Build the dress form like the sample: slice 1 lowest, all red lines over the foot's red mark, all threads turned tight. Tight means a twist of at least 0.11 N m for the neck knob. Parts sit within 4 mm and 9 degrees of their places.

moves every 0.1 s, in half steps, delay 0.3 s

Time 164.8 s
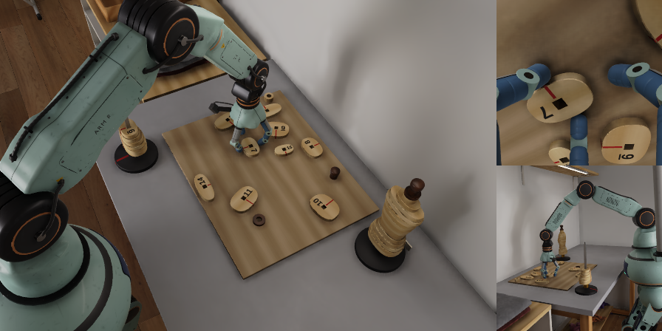C553 R503736449500600500557500582052t500466647i529517647m471517647e464609403

Rt500505498i495497498m507495497
Rm507494497
Rt500506498i496498499m507493498
Rm506493498
hold
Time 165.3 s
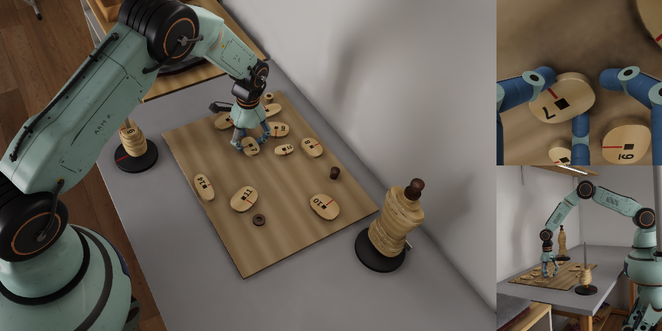C553 R503736449500600500557500582045t500468647i524514645m474517646e464609403

Rm505493498
R500494500
R501484499
R501466499
R499444499
R490424499m504492498
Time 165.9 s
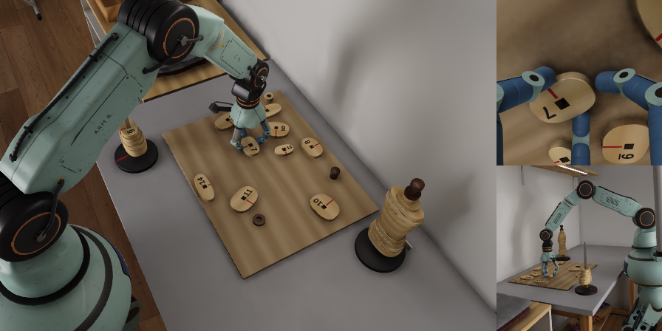C553 R503735449500600500557500582043t500468647i521513645m474517647e464608402

R480410497500498500500
R462406496
R442412494499498501500
R431422491
R424424493497498500500
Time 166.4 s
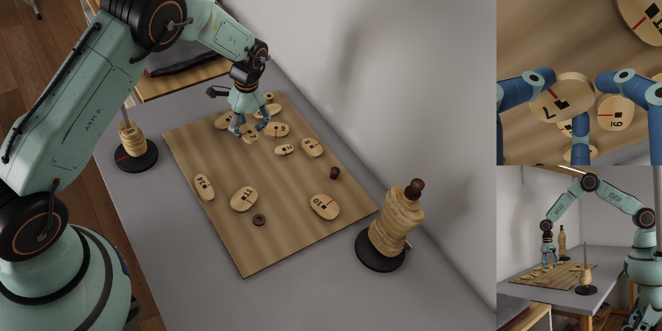C553 R500716448501600500557499582043t500468647i521513645m474517647e457594396

R422430491
R419428491499498499500
R422428491500496500500
R422428491
R422430491499498501500
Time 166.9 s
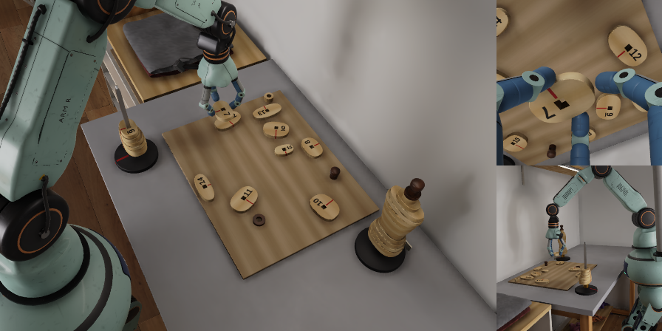C553 R480695446501600499556500583043t500468647i521513645m474517647e442577386

R419430491497498500500
R416436491497498500500
R414440491
R411446491499498501500
R408452491
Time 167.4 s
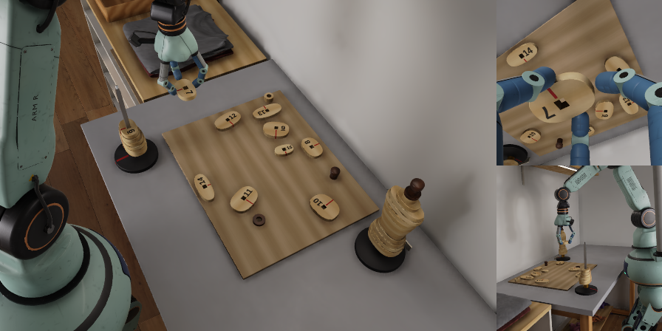C553 R458675444502600499553500585043t500468647i521513645m474517647e428566374

R411462491499498501500
R418470493
R438478495499498501500
R459488496
R479494499
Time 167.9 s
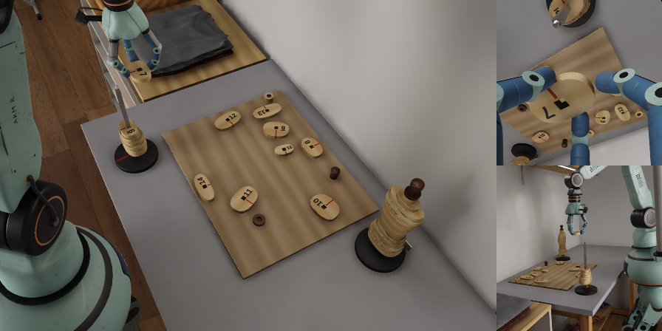C553 R432661441503600498552500586043t500468647i521513645m474517647e420562365

R493498499499500501500
hold
hold
hold
R497512500500498500500i501500500m504493499
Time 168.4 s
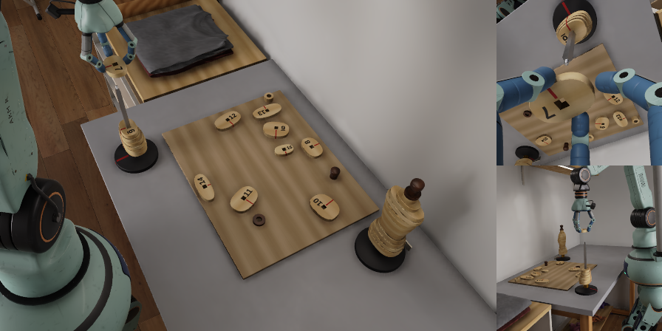C553 R426660441502600497551501586043t500468647i521513645m474517647e419561363

R492524500
R487540502501498499500t500505499m503494499
R486550500501496496500i501501500m504494498
R489546500
R494538500
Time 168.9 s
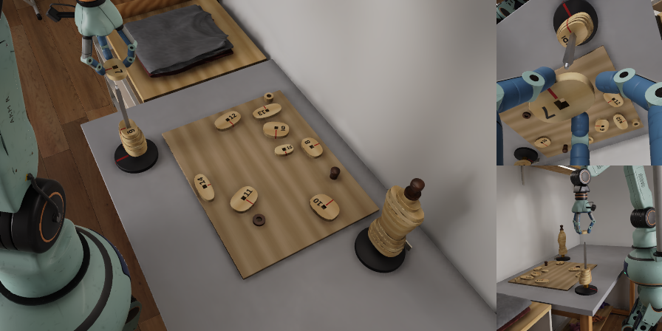C553 R425663441502600497550501586044t500468647i522513645m473517647e419562365

R497534500i501500501
R500532500
R500534500499498499500
R499538501494498497500
R497540503487500493500
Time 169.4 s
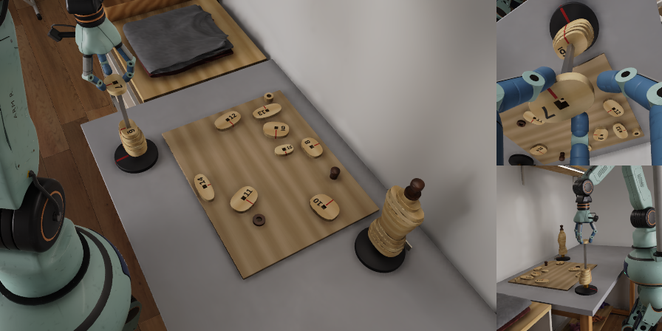C553 R423675441504600497549500587045t500468647i523513645m473517647e418564371

R499544504483502489500
R499546504483500489500
R499546504483500489500
R499544504483500489500
R499546501483500489500
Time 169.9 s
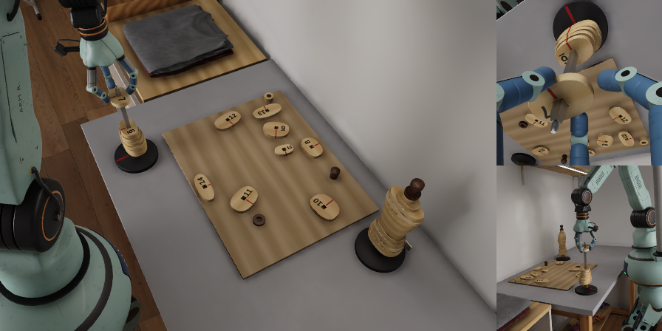C553 R423686441510599487549506587045t500468647i523513646m472516647e417569383

R499554501487500490500
R499562501490500493500
R499558501
R499544501
R500532500
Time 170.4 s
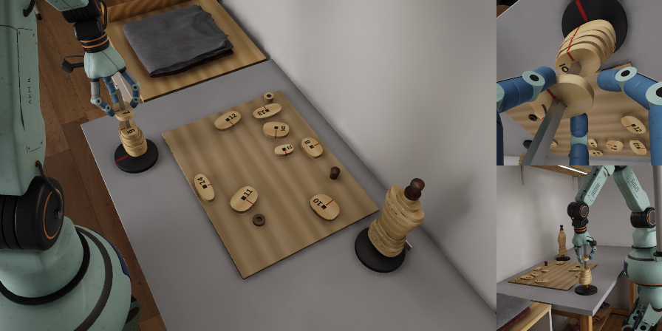C553 R423699441519594473550515586045t500468647i523513646m472516647e415579398

R500522500t500503499m503496499
R500512500t500501500m501499500
Rt500499500i501501500m499500500
Rt500497500i503502500m497502500
Rt500495500i505503500m495502500
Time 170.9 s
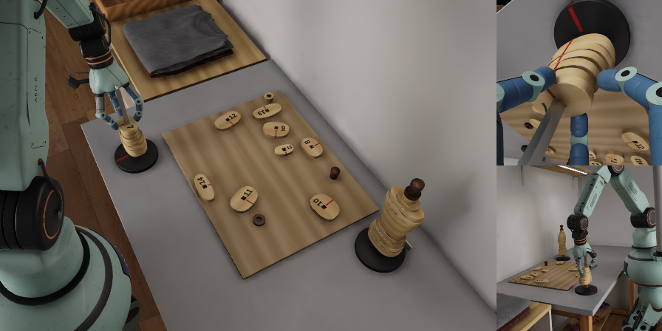C553 R423709441520594471550516585045t500468647i523513646m472516647e414584403

Rt500489499i511506500m491505499
Rt500493500m494503500
Ri508504501
hold
hold
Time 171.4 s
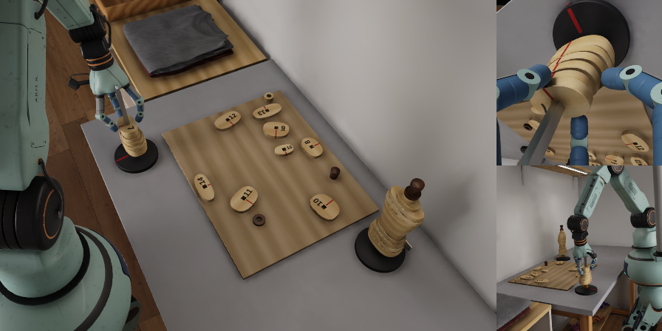C553 R423709441520594471550515585061t500460647i530517646m466520647e414584403

Ri501501500
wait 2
R500488500
R500474500
R500452500
R501434499501500501500
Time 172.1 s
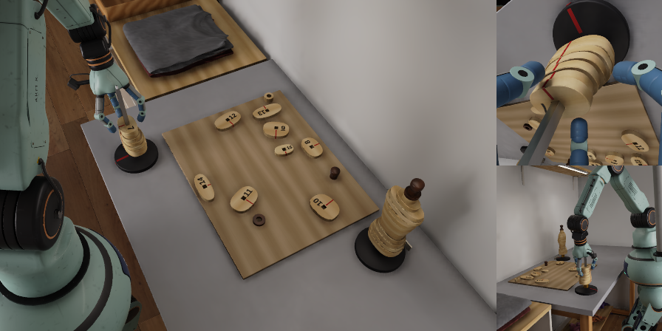C553 R423708441520594471550516585068t500458647i536521647m463521647e414583402

R503422497510500507500
R501414496521500512500
R503412494529500517500
R503412494529500519500
R504408496524500518500
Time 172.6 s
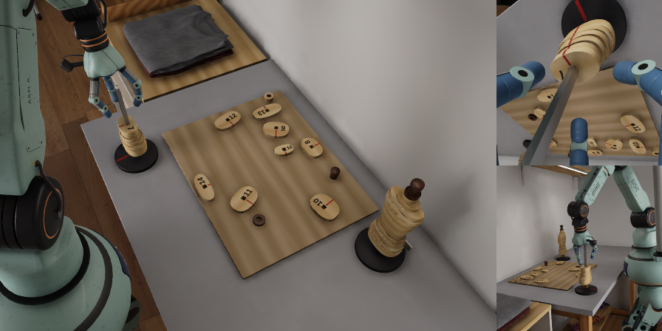C553 R423690441515597480549510587068t500458647i536521647m463521647e416572388

R506406497521498515500t500495500i505503500m495503500
R527418498510492510500t500490500i509505500m491505500
R554434499500482506500
R579476502497472503500
R596514504499466499500
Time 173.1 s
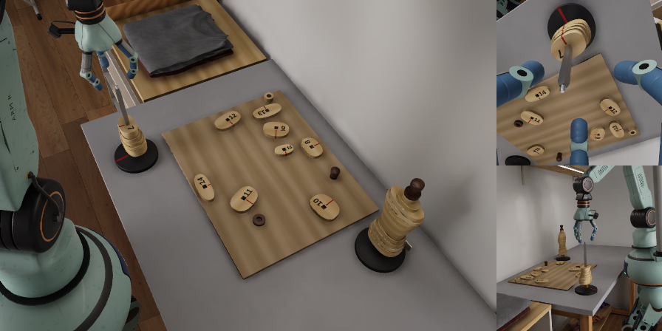C553 R425666441501600501546498589077t500454647i540523647m460523647e419561364

R603536503499464499500i501501500
R599540501499464499500
R599546501500462497500
R596550501500462497500
R593552501500462497500
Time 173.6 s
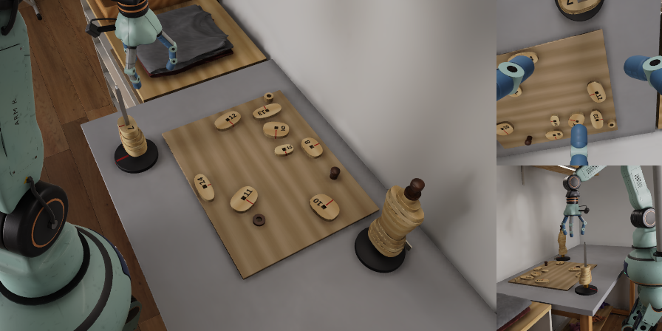C553 R453669441499600500514500599088t500448647i545526647m455526647e426564368

R593554501500462497500
R595558503499462499500
R595558503499462499500
R592556503500464497500
R591556501501464499500
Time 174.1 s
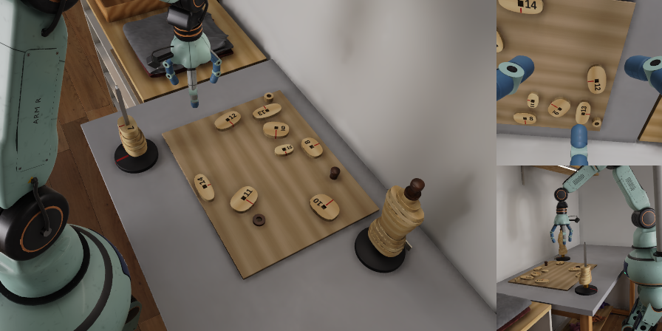C553 R479684441499600500478500598088t500448647i545526647m455526647e438571379

R591556501501464499500
R596556501500462497500
R595556503500462497500
R592556503500464497500
R591556501500464497500
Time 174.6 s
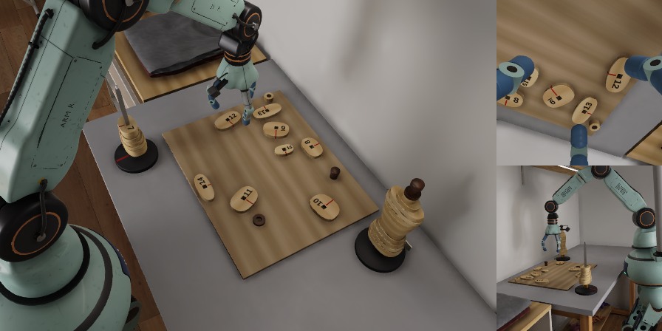C553 R501697441499600500449500586088t500448647i545526647m455526647e455585387

R591556501501462499500
R593556501501462499500
R592554503500464497500
R579548502500468497500
R565542502499474499500
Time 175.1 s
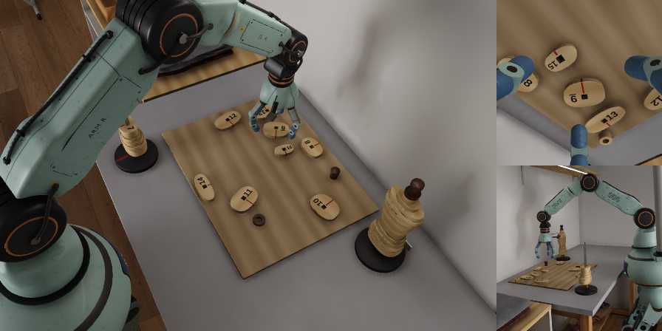C553 R527713441499600500422499563088t500448647i545526647m455526647e471604392

R545528502500482500500
R528518502501488499500
R513506501
R503502500
hold
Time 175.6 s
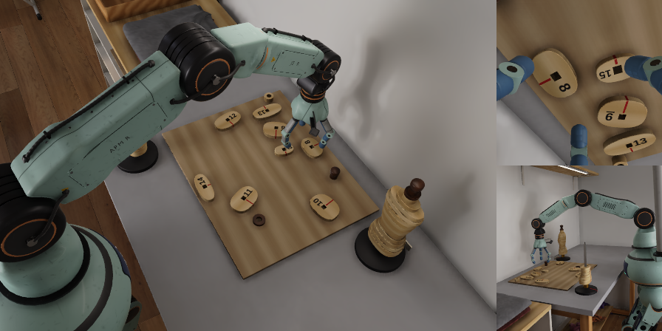C553 R543722441499600500410499545088t500448647i545526647m455526647e480621394

hold
R499514501
R499530501500498500500
R500546500
R500556500
R500550500
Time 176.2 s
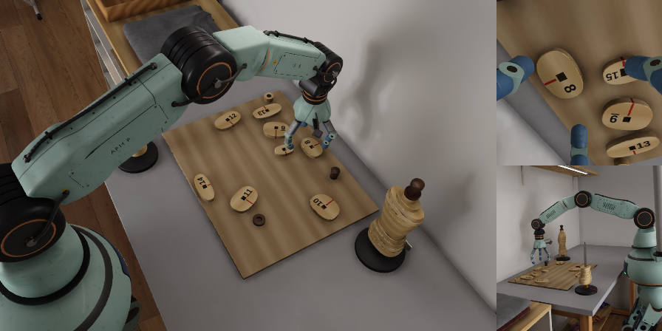C553 R543725441500600500410500544088t500448647i545526647m455526647e481623394

R500532500
R500514500
hold
hold
Rt500505500i496498500m504498500
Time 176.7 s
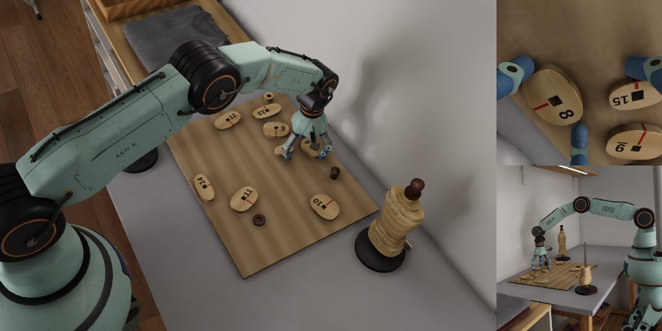C553 R543736441500600500410500544088t500448647i545526647m455526647e482630395

hold
Rt500505500i496497500
Rt500505500i496497500m504498500
Rt500500499i496497500m500500499
Rt500502499m503497499
Rt500504499i496498499m506495499
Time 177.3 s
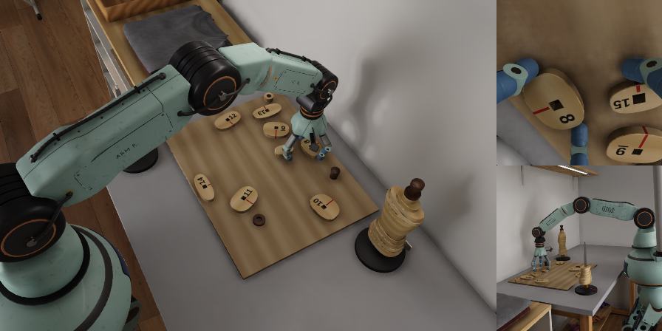C553 R543736441500600500410500544081t500452647i541524647m458525647e482630395

hold
Rt500506500i496498499m506495499
Rt500507500
hold
R500498500t500506499
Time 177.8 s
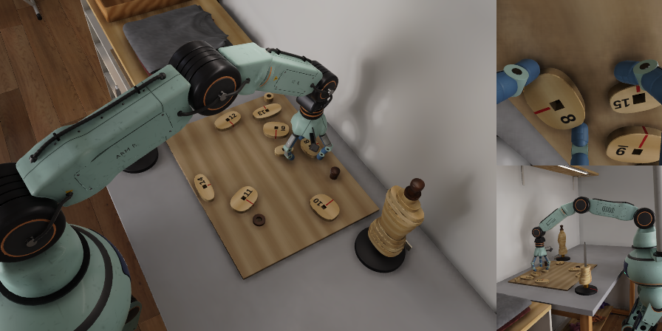C553 R543736441500600500410500544075t500453646i536521646m460525647e482630395

R500490500
R500476500
R499452499
R496428499m505493499
R486414500500510500500
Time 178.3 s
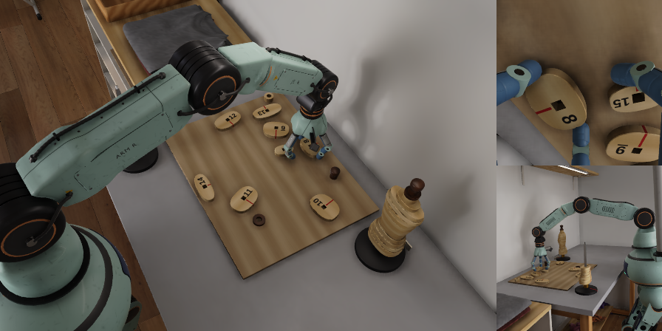C553 R543734441500600500410500544072t500455646i534520646m460525646e482628395

R473414499500522500500
R462436496499530501500
R456460496499536501500
R455474498499538501500
R453476499500538500500
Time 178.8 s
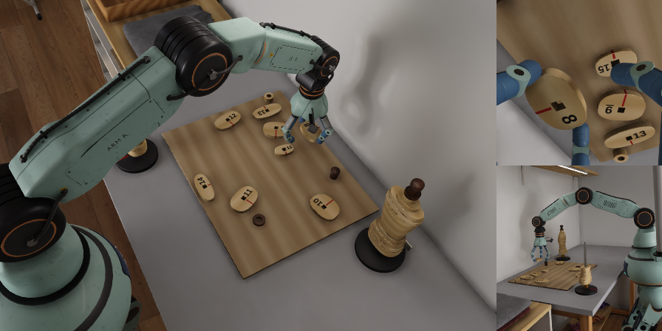C553 R539714441501600501415500553072t500455646i534520646m460525646e476611392

R453476499500536500500
R453476499500538503500
R453476496500538503500
R453476496500536500500m504492499
R455474498500538500500
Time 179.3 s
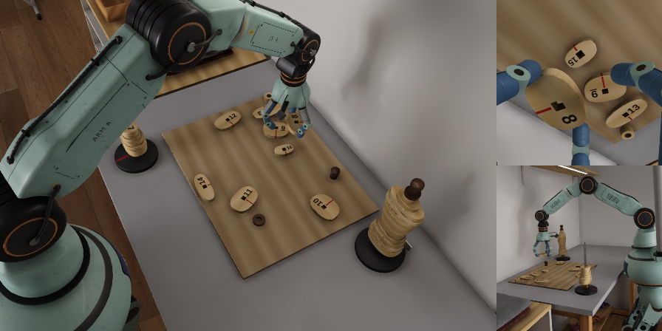C553 R526707441500600500439500579072t500455646i534520646m460525646e468599391

R453474499499538501500
R455476498499538501500
R455476498499536501500
R453476496500536500500
R453476496500536500500
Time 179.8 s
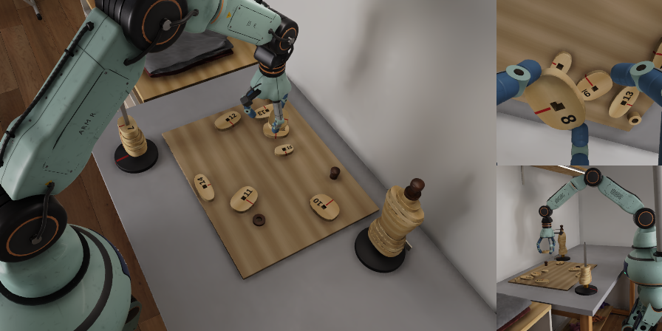C553 R513700440500600499471501596073t500455646i534520646m459525646e460589388

R453476499501538501500
R453474499500538503500
R455476498499536501500
R455476498499538501500
R453474496500538500500
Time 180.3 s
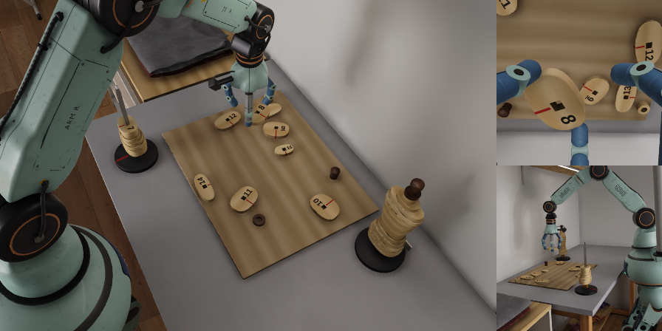C553 R499693440500600500510501599073t500455646i534520646m459524646e452581385

R455476498500536500500
R453476496500538500500
R452474498499538501500
R455474498499538501500
R455476498500538500500
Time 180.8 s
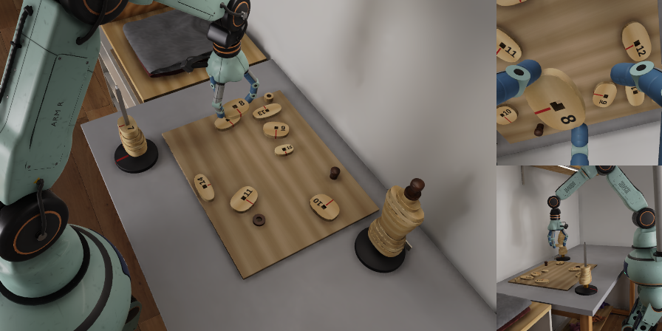C553 R488687439500600499541501591073t500455646i534520646m459524646e444575381

R455476498500536500500
R453476499499536501500
R453476499499538501500
R455476498500538500500
R455476498500536500500
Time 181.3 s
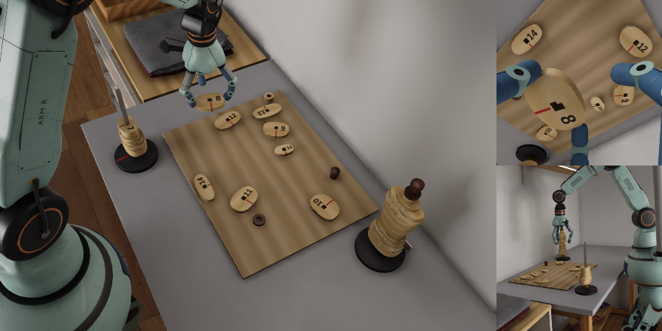C553 R475680439500600498570501571073t500455646i534520646m459524646e436569376

R455476498501536501500
R453474496500538503500
R453474496499538501500
R455476498500538500500
R453478499500538500500
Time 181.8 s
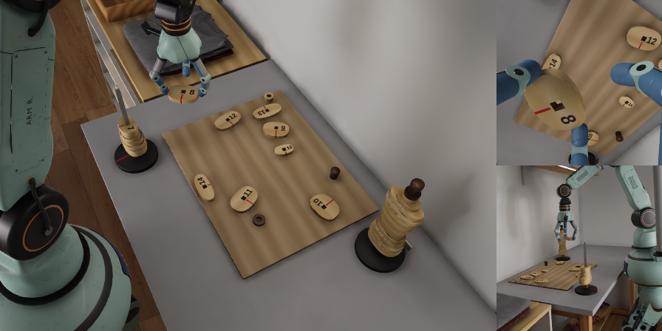C553 R461672438499600499592502539073t500455646i534520646m459524646e430565371

R452478498499538501500
R452478498499538501500
R453480496500536500500
R452480498500538500500
R452480498499538501500
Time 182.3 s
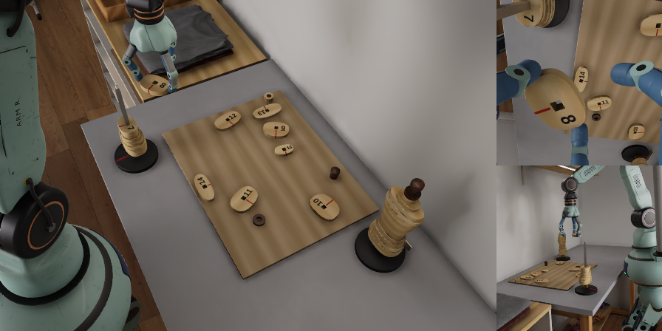C553 R450667438499600498600502507073t500455646i534520646m459524646e425563366

R452482498499536501500
R458486498500532500500
R463488498500528500500
R473490499499520501500
R486494500499512501500
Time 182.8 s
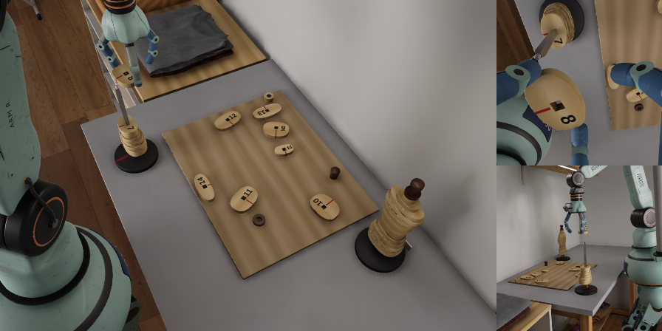C553 R436661437499600498596501470073t500455646i534520646m459524646e421561361

R494498500
hold
hold
hold
R499512504t500505500m505494500
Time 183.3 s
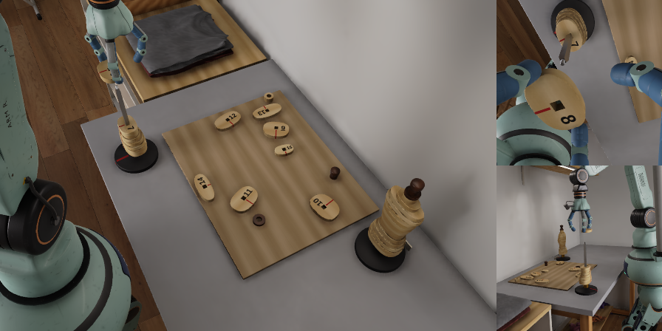C553 R432660437498600498592501460073t500455646i534520646m459524646e420560360

R499526510499500501500t500504500i501500500m505495500
R497540517
R496550518499500504500i501501500
R497546511m504495499
R500540506
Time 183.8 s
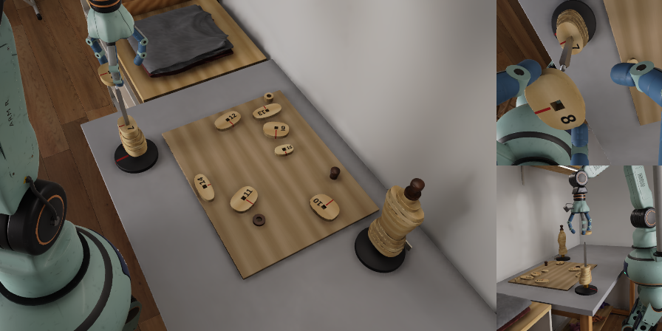C553 R431665439497600497592501460073t500454647i535520646m459525647e421562365

R499536501
R499532501t500504499m504495500
R500536500497500503500
R501542501496500507500
R503548503492500511500
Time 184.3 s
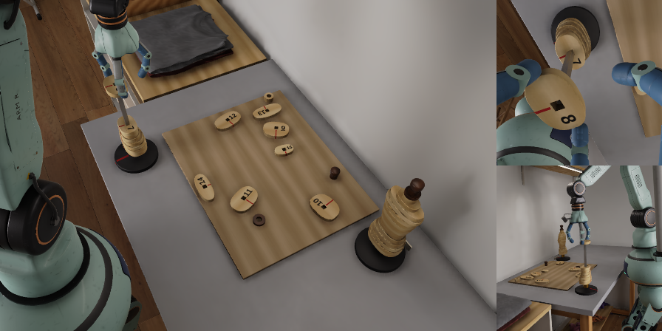C553 R431676441496600496592502460074t500454647i535520646m459525646e422564372

R503552503489500514500
R501554501488500516500
R501556501486500517500
R501558501488500516500
R501558501492500514500
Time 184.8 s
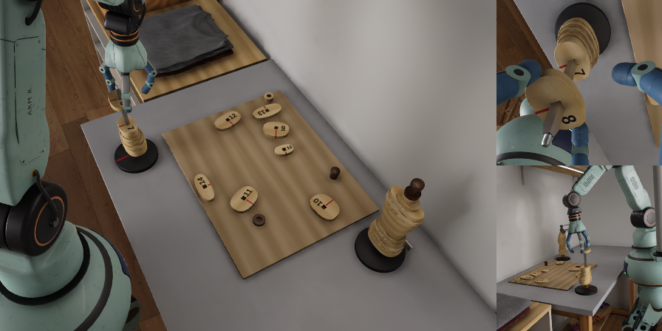C553 R431689441485598488591509460074t500455646i535520646m458525647e426571383

R501552501494500509500
R500546500
R500534500
R500524500t500502500m503496500
R500512500t500501500m501499500
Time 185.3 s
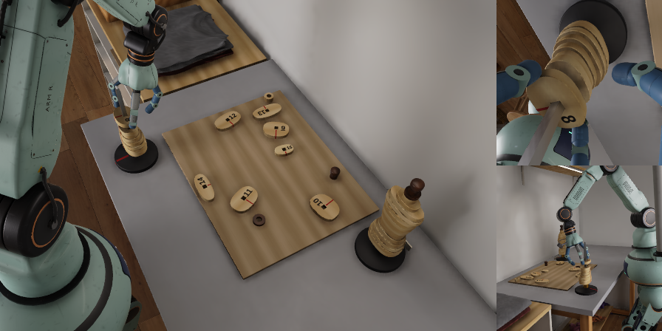C553 R431703441475595480590515459074t500455646i535520646m458525647e431580395

Rt500499500i501501500m499501500
Rt500497500i503502500m497502500
Rt500495500i505503500m495502500
Rt500490500i512506501m491504500
Rt500492500m495502500
Rt500495500i508504500m498500499
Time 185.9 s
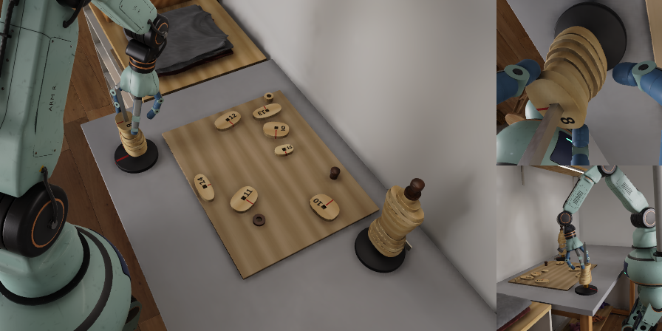C553 R431707441475595481590515459078t500453646i536521646m457527647e432581397

Rt500499500
Rm501499500
Ri501501500
hold
hold
